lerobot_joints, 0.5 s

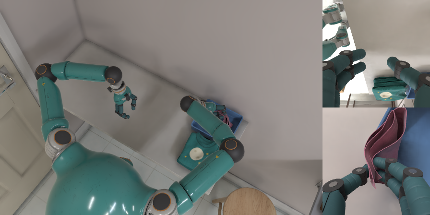R joints 111 49 -90 94 51 -97 -63, 642 -216 916, 52 -55 -65, -45 47 -76, 0, tips 0 -12 146, 12 3 146, -12 4 148. L joints 96 77 -54 124 109 -84 -116, 399 148 970, -3 -27 -96, 99 -13 0, 32, tips 0 25 145, 12 -24 147, -12 -24 147. Torso joints 412. Base. Camera -177 -369 2280, 44 26 -86, 52 -85 1
{"right_j1.pos": 111.2, "right_j2.pos": 49.0, "right_j3.pos": -90.2, "right_j4.pos": 93.5, "right_j5.pos": 51.0, "right_j6.pos": -97.1, "right_j7.pos": -63.0, "right_grip.pos": 0, "right_thumb_x.pos": 0.0, "right_thumb_y.pos": -11.9, "right_thumb_z.pos": 146.0, "right_index_x.pos": 11.5, "right_index_y.pos": 3.4, "right_index_z.pos": 146.0, "right_middle_x.pos": -11.5, "right_middle_y.pos": 3.9, "right_middle_z.pos": 148.2, "left_j1.pos": 96.1, "left_j2.pos": 76.9, "left_j3.pos": -53.5, "left_j4.pos": 124.5, "left_j5.pos": 108.5, "left_j6.pos": -84.1, "left_j7.pos": -116.0, "left_grip.pos": 26, "left_thumb_x.pos": 0.0, "left_thumb_y.pos": 25.5, "left_thumb_z.pos": 145.3, "left_index_x.pos": 11.5, "left_index_y.pos": -24.1, "left_index_z.pos": 146.6, "left_middle_x.pos": -11.5, "left_middle_y.pos": -23.9, "left_middle_z.pos": 146.9, "t1.pos": 412.1, "forward.pos": 0.0, "left.pos": 0.0, "turn_left.pos": 0.0}

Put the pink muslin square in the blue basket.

{"right_j1.pos": 109.8, "right_j2.pos": 48.0, "right_j3.pos": -88.9, "right_j4.pos": 94.3, "right_j5.pos": 52.9, "right_j6.pos": -97.0, "right_j7.pos": -61.5, "right_grip.pos": 0, "right_thumb_x.pos": 0.0, "right_thumb_y.pos": 22.9, "right_thumb_z.pos": 123.6, "right_index_x.pos": 11.5, "right_index_y.pos": -20.3, "right_index_z.pos": 131.4, "right_middle_x.pos": -11.5, "right_middle_y.pos": -25.4, "right_middle_z.pos": 130.2, "left_j1.pos": 96.1, "left_j2.pos": 76.9, "left_j3.pos": -53.5, "left_j4.pos": 124.5, "left_j5.pos": 108.5, "left_j6.pos": -84.1, "left_j7.pos": -116.0, "left_grip.pos": 25, "left_thumb_x.pos": 0.0, "left_thumb_y.pos": 25.7, "left_thumb_z.pos": 145.5, "left_index_x.pos": 11.5, "left_index_y.pos": -24.0, "left_index_z.pos": 146.7, "left_middle_x.pos": -11.5, "left_middle_y.pos": -24.3, "left_middle_z.pos": 147.0, "t1.pos": 412.1, "forward.pos": 0.0, "left.pos": 0.0, "turn_left.pos": 0.0}
